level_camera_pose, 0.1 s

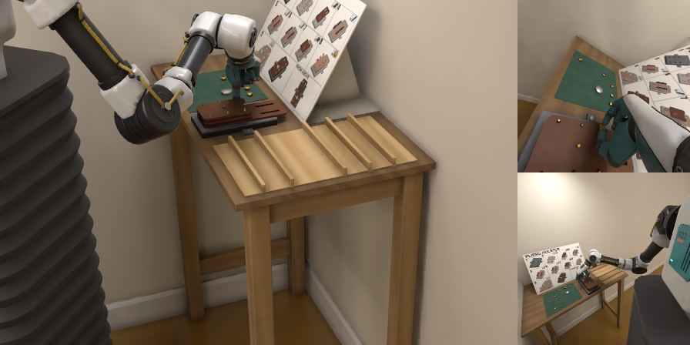R -81 809 1770, 0 100 0, 2 0 100, 2, tips 18 34 106, 18 58 108, 6 44 67, -10 41 60, -21 41 54. Base. Camera 851, -2 50 87, 100 4 0
R480702693500600500502500600002t500500500i500500500m500500500r500500500l500500500 B500500500

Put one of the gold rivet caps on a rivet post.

R480703693500600500502500600000t500502499i500497499r500499500
